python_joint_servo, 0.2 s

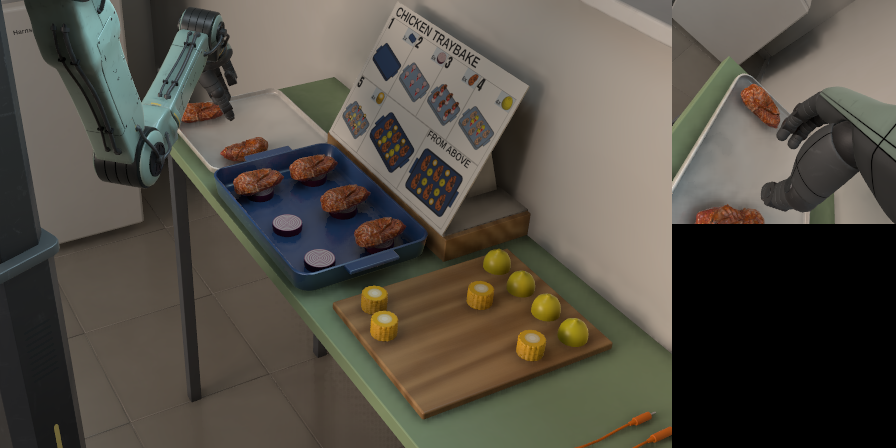R joints -25 15 96 5 -71 -39, 625 265 940, 28 -20 -94, 55 84 -1, 60, tips 19 16 149, 31 96 150, 8 95 150, -13 49 80. Torso joints 745. Base. Camera -662 -1079 1900, 64 52 -56, 64 -77 2
arm.servo_j([-0.430, 0.258, 1.683, 0.092, -1.239, -0.679])
arm.gripper.move(0.060)
arm.move_thumb(0.019, 0.016, 0.149)
arm.move_index(0.031, 0.096, 0.150)
arm.move_middle(0.008, 0.095, 0.150)
arm.move_ring(-0.013, 0.049, 0.080)
torso.move(0.745)
base.move(0.000, 0.000, 0.000)

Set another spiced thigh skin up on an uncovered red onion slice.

arm.servo_j([-0.516, 0.332, 1.563, 0.024, -1.176, -0.576])
arm.move_ring(-0.013, 0.048, 0.079)
base.move(0.000, 0.000, -0.001)
